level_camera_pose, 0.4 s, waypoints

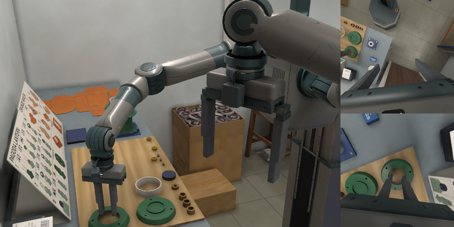R -216 718 942, 0 100 0, -98 0 21, 32. L 122 332 575, 0 100 0, 75 0 -66, 128. Base. Camera 770, -1 38 93, 100 2 0
R446679485500600500402500521032 L530583394500600500575500434128 B500500500

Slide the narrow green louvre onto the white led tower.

R446685485500600500402500521032
